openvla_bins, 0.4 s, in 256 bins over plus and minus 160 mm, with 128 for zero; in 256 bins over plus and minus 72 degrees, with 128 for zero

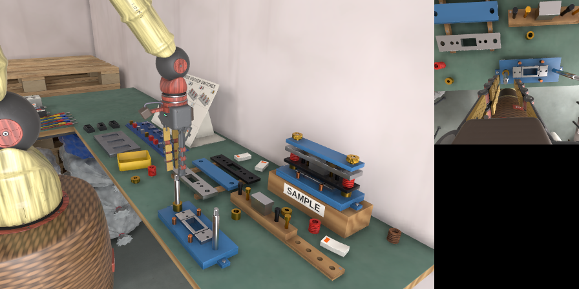R -110 58 907, -1 92 39, 55 33 -76, 37. Base. Camera 570, 2 -92 -38

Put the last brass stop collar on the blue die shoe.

184 130 129 127 128 128 88 128 128 128
